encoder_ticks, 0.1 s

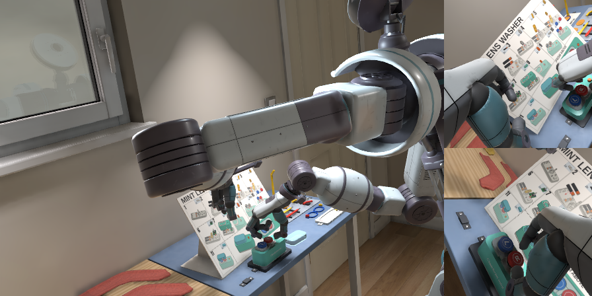R joints 25 16 -46 124 4 -80 18, 486 92 77, 10 -1 -99, 83 56 8, 20, tips 24 29 133, 25 86 135, 9 54 92. L joints 113 77 -118 136 48 -47 49, 508 250 219, 0 0 -100, -90 43 0, 20, tips 24 -30 133, 25 -86 135, 9 -54 93. Torso joints 533. Base. Camera -361 1078 740, 69 -68 -24, -72 -68 -14
2337,2227,1520,3461,2089,1133,2252,20,24,29,133,25,86,135,9,54,92,3332,2920,702,3593,2596,1516,2609,20,24,-30,133,25,-86,135,9,-54,93,533,0,0,2048

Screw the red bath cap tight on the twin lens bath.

2346,2227,1529,3482,2102,1105,2249,20,24,29,133,25,86,135,9,54,93,3328,2915,705,3597,2584,1506,2631,21,24,-30,133,25,-87,135,9,-54,92,533,0,0,2048
